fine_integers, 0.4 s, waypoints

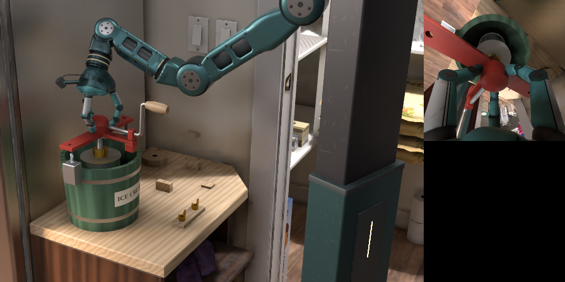R 499 318 280, 2 -3 -100, 44 -90 4, 46, tips 0 -32 152, 27 16 151, -27 16 152. Base. Camera -929 1229 941, 67 -63 -39, -67 -74 2
49852,31773,27968,30256,7048,216,4596,0,-3154,15196,2700,1559,15146,-2696,1557,15243,0,0,0

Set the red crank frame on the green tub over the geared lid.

49610,31721,28117,30067,6876,-255,3148,0,-758,14189,199,-142,13946,93,-437,13542,3,0,1
